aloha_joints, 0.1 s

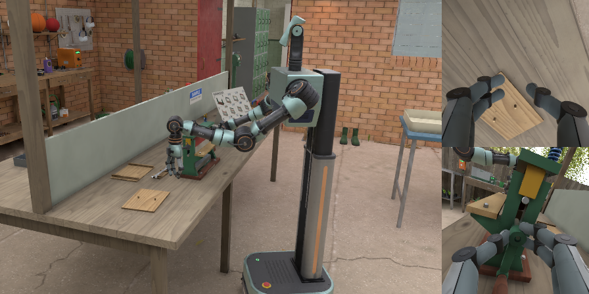R joints -16 51 72 151 -79 -48, 408 -376 124, 45 89 -2, 84 -42 35, 10, tips 0 -13 144, 12 13 145, -12 14 145. L joints 44 -10 62 -8 -106 -54, 623 149 110, 0 1 -100, -51 86 1, 30, tips 0 24 145, 12 -23 147, -12 -23 146. Torso joints 741. Base. Camera 633 1879 800, -12 -94 -31, -99 12 3
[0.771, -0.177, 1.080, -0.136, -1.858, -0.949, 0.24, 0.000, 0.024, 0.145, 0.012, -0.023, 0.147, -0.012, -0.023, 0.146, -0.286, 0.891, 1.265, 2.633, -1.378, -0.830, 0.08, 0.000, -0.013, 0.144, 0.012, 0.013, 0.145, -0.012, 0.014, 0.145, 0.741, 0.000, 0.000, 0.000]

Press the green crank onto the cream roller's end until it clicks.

[0.772, -0.175, 1.078, -0.132, -1.856, -0.950, 0.24, 0.000, 0.024, 0.145, 0.012, -0.023, 0.147, -0.012, -0.023, 0.146, -0.285, 0.881, 1.291, 2.619, -1.354, -0.818, 0.00, 0.000, 0.021, 0.123, 0.012, -0.018, 0.127, -0.012, -0.019, 0.125, 0.741, 0.000, 0.000, 0.000]
